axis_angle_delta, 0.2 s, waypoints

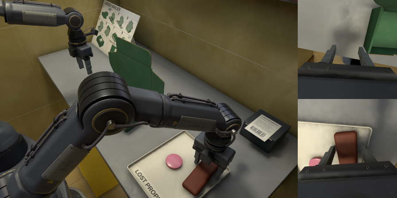R 517 -449 22, 0 0 -100, 1 -100 0, 67. L 484 191 143, 0 0 -100, -1 -100 0, 59. Base. Camera 131 -570 623, 54 54 -65, 70 -71 -1

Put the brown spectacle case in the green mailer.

right position: 0.0 0.0 -0.2; rotation: -0.35 -0.80 -0.49 0.1; gripper: 6.4
left position: 0.0 0.0 0.0; rotation: -1.00 -0.06 0.00 0.1
